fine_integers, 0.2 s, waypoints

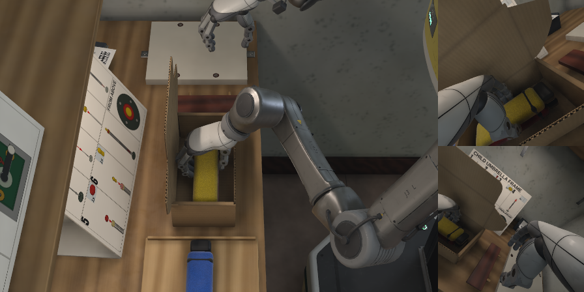R 499 -254 927, 0 0 -100, 100 1 0, 58, tips 13 14 134, 25 88 135, 6 88 135, -11 89 131. L 549 -26 775, 0 0 -100, -100 -1 0, 49, tips 13 -18 134, 25 -83 136, 6 -84 135, -11 -84 132. Base. Camera 500 921 1993, 1 -63 -77, -100 -1 -1
49928,-25450,92739,22125,22267,-37,5821,1254,1376,13399,2469,8835,13538,637,8798,13538,-1123,8936,13132,54896,-2608,77508,-22286,22109,-18,4890,1324,-1808,13409,2472,-8282,13554,634,-8353,13542,-1138,-8371,13166,0,0,0

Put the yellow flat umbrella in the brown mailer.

49931,-25449,92737,22121,22263,-42,5836,1281,1342,13403,2466,8875,13539,640,8816,13534,-1128,8940,13132,54905,-2605,77328,-22286,22113,-47,3393,1224,-3909,13008,2373,-7026,13346,627,-7727,13414,-1137,-8096,13080,1,19,-1
